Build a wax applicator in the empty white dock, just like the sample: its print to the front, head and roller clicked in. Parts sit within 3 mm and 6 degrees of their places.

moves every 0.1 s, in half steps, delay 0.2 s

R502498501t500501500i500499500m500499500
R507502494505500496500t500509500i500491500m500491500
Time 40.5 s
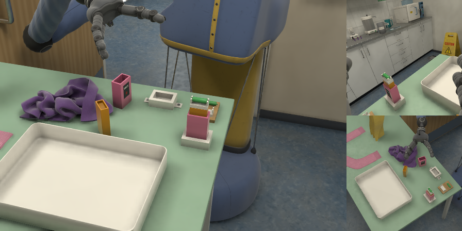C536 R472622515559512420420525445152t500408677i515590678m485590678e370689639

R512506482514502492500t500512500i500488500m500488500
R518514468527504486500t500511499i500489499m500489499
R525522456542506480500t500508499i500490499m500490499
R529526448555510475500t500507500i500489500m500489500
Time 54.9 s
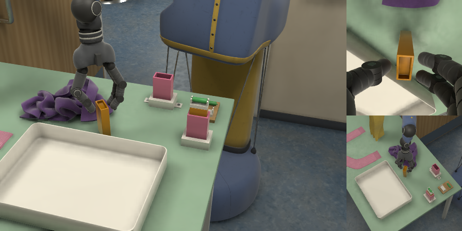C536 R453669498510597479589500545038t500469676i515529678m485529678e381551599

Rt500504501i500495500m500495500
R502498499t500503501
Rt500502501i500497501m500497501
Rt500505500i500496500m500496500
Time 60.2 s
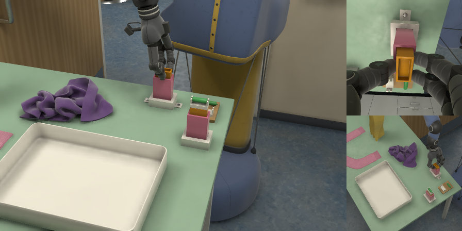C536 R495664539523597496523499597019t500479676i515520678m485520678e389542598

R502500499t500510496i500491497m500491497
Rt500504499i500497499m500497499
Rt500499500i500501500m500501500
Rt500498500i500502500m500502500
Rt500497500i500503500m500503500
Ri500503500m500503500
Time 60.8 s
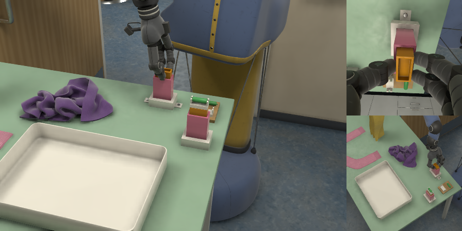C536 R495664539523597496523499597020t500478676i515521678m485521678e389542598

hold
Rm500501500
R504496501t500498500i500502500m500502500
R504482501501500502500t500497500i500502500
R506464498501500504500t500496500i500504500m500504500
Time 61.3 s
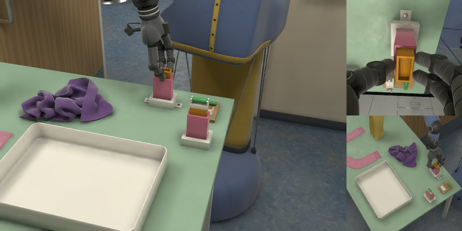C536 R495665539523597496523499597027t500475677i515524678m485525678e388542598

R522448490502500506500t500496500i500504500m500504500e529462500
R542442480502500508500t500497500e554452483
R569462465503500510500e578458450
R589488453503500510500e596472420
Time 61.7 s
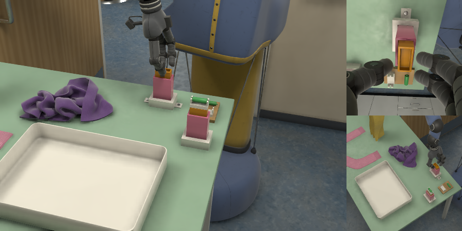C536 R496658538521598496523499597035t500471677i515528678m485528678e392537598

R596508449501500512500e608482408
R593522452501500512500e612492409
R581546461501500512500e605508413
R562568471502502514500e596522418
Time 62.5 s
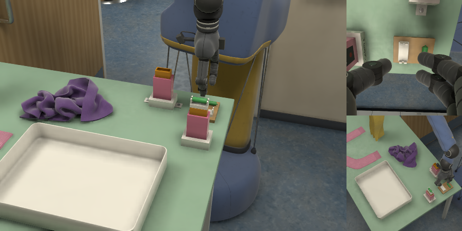C536 R527668522503600500525499597038t500469677i515529678m485530678e435533565

R501516502
hold
hold
hold
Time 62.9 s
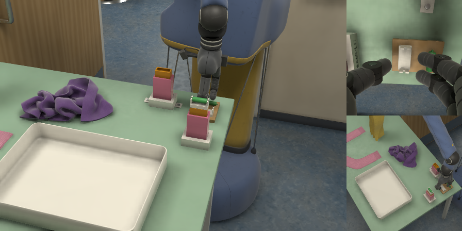C536 R528678521500600501525499597038t500469677i515529678m485530678e440538559

R504510501501498502500
R505520503
R505526503t500504499i500497499m500496499
R502528501t500503500i500497500m500497500
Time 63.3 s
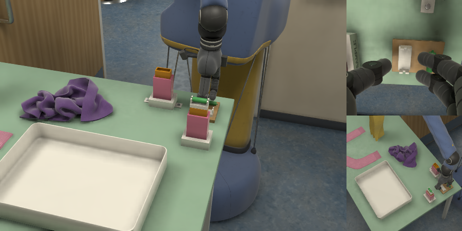C536 R528679521500600500524500597038t500469677i515529678m485530678e440538558

R502526499498500501500t500505499i500496499m500496499
R502518501t500500501i500499500m500499500
R502510501
R502502501
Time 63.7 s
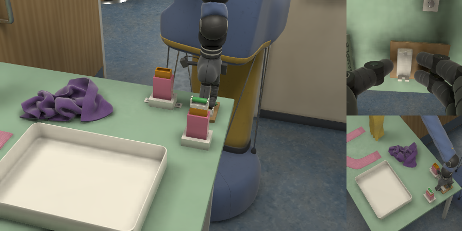C536 R528685521499600500524500597031t500473676i515527678m485527678e441542555

Ri500500501
Rt500505500i500497501m500497501
Rt500506499i500496500m500496500
Rt500506499i500495500m500495500
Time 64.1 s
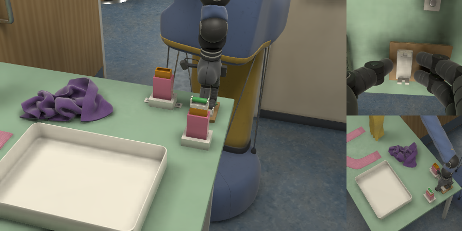C536 R528687521499600500524500597032t500472677i515526678m485526678e441543555

Rt500506500i500495500m500495500
Ri500495500m500495500
Rt500501500i500499500m500499500
Rt500507497i500494498m500495498
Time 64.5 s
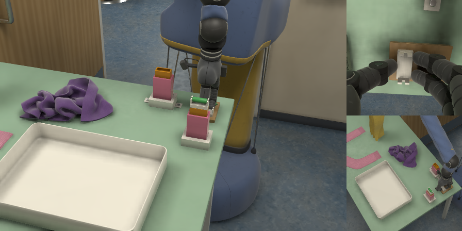C536 R528687521499600500524500597021t500479677i515522678m485522678e441543555

Rt500514494i500489496m500489496
Rt500519491i500485494m500485494
Rt500518492
Rt500518492i500485494m500485494
Ri500485495m500485495
hold
R502496501
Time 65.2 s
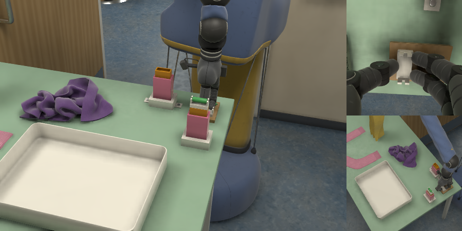C536 R528687521499600500524500597017t500481676i515520678m485520678e441543555

R502484501
R502466501501500502500e502476514
R502442501e502462524
R504420501t500514494e495452536
R499406502e490448546
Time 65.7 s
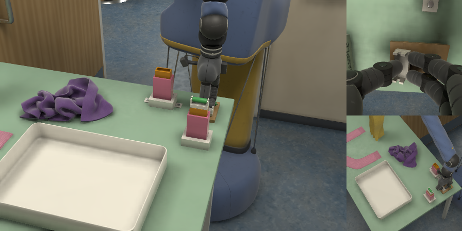C536 R528683522499600500524500597006t500486674i515514676m485514676e441541556

R491400505e485446552
R478402512
R462414521
R441438533501500502500t500515493i500491497
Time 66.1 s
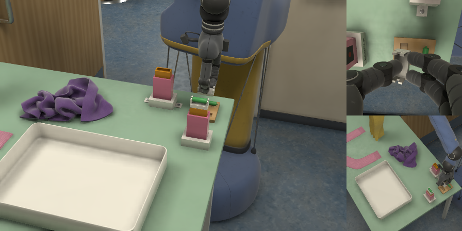C536 R527664522498600500524501597005t500486674i515514676m485514676e439528567

R424460541e437476567
R417480545e431486566
R415494546e427498559
R422508542501498502500e434506547
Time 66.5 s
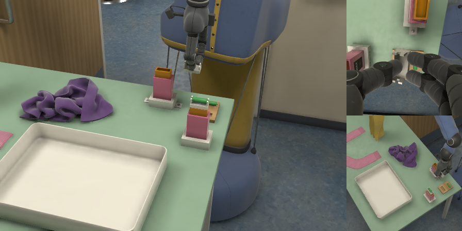C536 R514650529498600499524501597005t500486675i515514676m485514676e428520581

R437518534e447512535
R466524520
R491526506
R502516501
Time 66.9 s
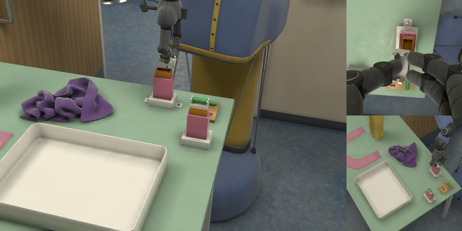C536 R496651538498600499523502597006t500486675i515514676m485514676e413521593

Rt500516492m500491497
hold
hold
R503498503496500501500
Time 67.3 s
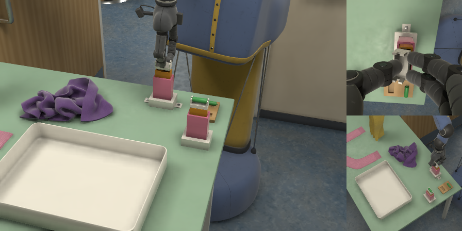C536 R495655538498600499523501597006t500486675i515514676m485514676e412523592

R503500503490500503500
R504500507485500504500
R505498509481500505500
R505498511479500506500
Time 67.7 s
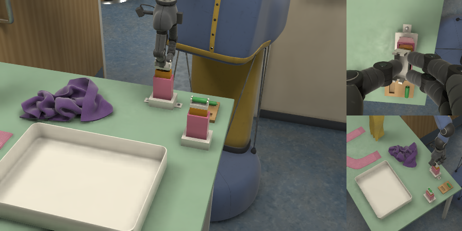C536 R495655539497600496523505597006t500486675i515514676m485514676e412523593

R505500511478500504500
R505502509478500504500e509486510
R502502508479500506500
R504500507483500505500
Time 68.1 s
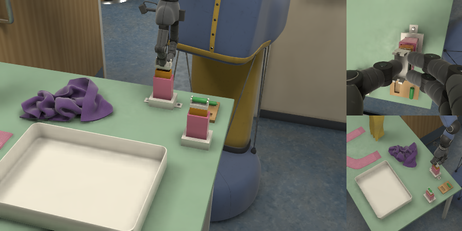C536 R495655541493598481522520595006t500486675i515514676m485514676e413520595

R504500505488498503500
hold
R502498501498500501500
Rt500517492i500492498m500492498
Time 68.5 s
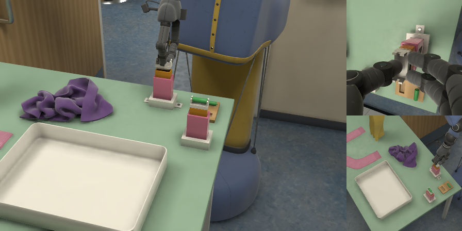C536 R495656541491595469522532592006t500486675i515514676m485514676e416517595

hold
hold
R504500499t500514494i500488496m500489496
R504502499
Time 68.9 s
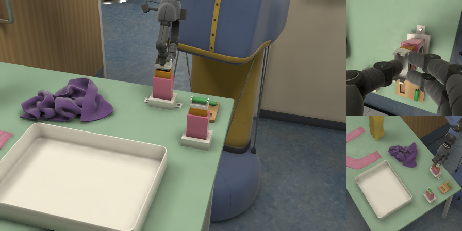C536 R495656542490594467521534592006t500486675i515515677m485515677e417516595

R504504501
R502506501
R502506501t500518492m500490496
R502508501
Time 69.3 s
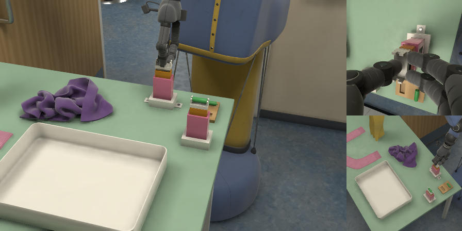C536 R495657541490594468521534592005t500485676i515513676m485513676e417517595

hold
Ri500492497m500492498
hold
hold
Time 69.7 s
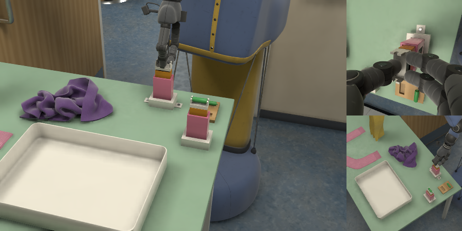C536 R495658541490594467521534592004t500485676i515511676m485511675e417517594

R502500501
R502498501t500514494i500494498m500495498
Rt500505498i500498499m500498499
R504498499t500499500i500501500m500501500
R504496499t500498500i500502500m500502500
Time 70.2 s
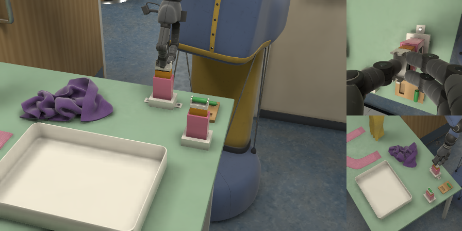C536 R495657541490594467521534592004t500484676i515511676m485511676e417517594

R502494499t500499500i500500499m500500499
R501494498504500499500t500499500i500501500m500501500
R501494496508500498500t500496500i500504500m500504500
R500496494514500496500t500491500i500511502m500511502
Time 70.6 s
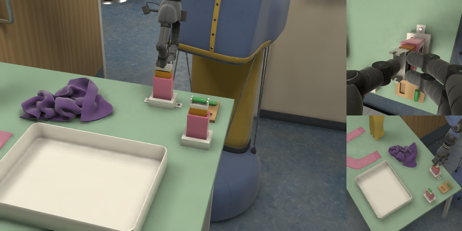C536 R495657541490594468521534592007t500483676i515513676m485513676e417517594

R500500492519500495500t500495500i500507502m500507502
R502502491523500494500t500491500i500511502m500511502e476522494
R502502493525500493500i500508501m500508501e479522493
R502500493525500493500
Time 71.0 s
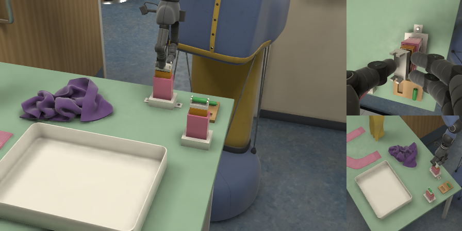C536 R495657540493597477522524595022t500476676i515520677m485520677e413520594

R501500496523500494500
R501500498517500495500
R502500499510500497500i500501500m500501500
R502498501504500499500
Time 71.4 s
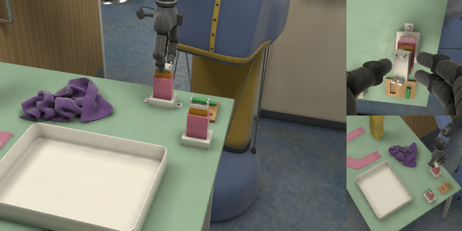C536 R495657539498600495523505597035t500470676i515528678m485528678e410524592

hold
hold
hold
R503500497504500499500
